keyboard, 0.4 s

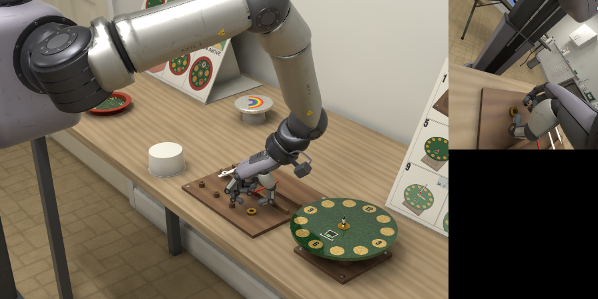R 22 722 1139, -4 100 0, -99 -4 14, 15, tips 14 20 91, 14 59 91, 5 36 62, -8 34 55. Base. Camera 747, -2 47 88, 100 4 0

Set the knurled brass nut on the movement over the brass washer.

> f15 w1
